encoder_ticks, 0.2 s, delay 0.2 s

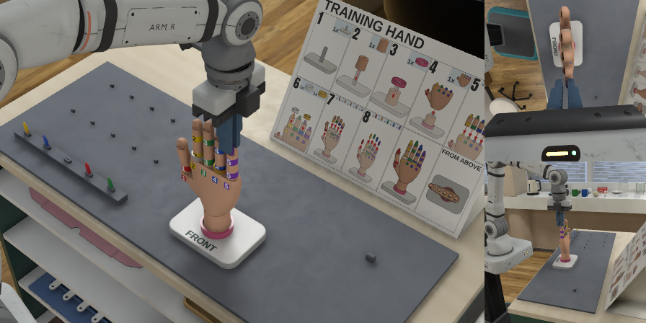R joints -3 8 103 0 70 80, 508 23 1128, -1 0 -100, 97 23 -1, 8. Torso joints 486. Camera -10 -684 1906, 44 58 -68, 79 -61 0
2014,2140,3216,2047,2846,2957,8,486

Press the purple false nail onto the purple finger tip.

2010,2151,3196,2041,2879,2963,9,486
